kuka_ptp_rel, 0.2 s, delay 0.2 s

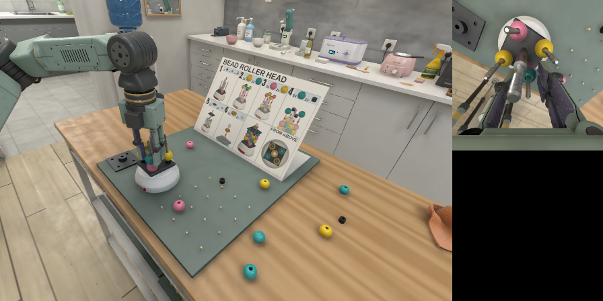R joints -50 109 68 120 62 99 -98, 582 -97 124, 0 0 -100, 37 -93 0, 35. Torso joints 602. Base. Camera 300 -506 470, 69 44 -57, 57 -82 6

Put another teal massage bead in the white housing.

PTP_REL {A1 0.59, A2 2.42, A3 -3.47, A4 -4.03, A5 -3.17, A6 3.37, A7 0.86}
SET_torso({t1 1.0})
